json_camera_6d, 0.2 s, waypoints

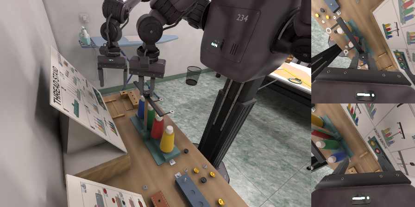R -185 -84 655, -7 93 37, -100 -6 -4, 89. L -32 -41 537, -7 80 60, -99 -15 8, 25. Base. Camera 539, 7 -80 -60
{"right": {"position": [-0.185, -0.084, 0.655], "rotation": [0.013, 0.367, -0.930, -0.998, -0.057, -0.036], "gripper": 0.089}, "left": {"position": [-0.032, -0.041, 0.537], "rotation": [-0.157, 0.581, -0.798, -0.985, -0.149, 0.085], "gripper": 0.025}, "base": [0.000, 0.000, 0.000]}

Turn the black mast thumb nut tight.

{"right": {"position": [-0.184, -0.083, 0.654], "rotation": [0.013, 0.367, -0.930, -0.998, -0.057, -0.036], "gripper": 0.089}, "left": {"position": [-0.033, -0.041, 0.538], "rotation": [-0.365, 0.537, -0.761, -0.928, -0.270, 0.255], "gripper": 0.000}, "base": [0.000, 0.000, 0.000]}
